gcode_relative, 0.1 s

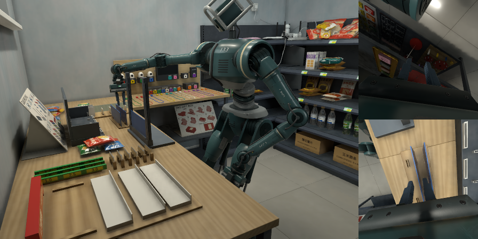R 566 -397 929, 0 17 -99, 100 2 0, 24. L 235 244 552, 45 -12 -89, -22 95 -24, 34. Base. Camera 897 1170 1274, -40 -87 -28, -90 43 -4

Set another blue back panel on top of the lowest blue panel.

T1 G91 G1 X0.2 Y0.6 Z-10.1
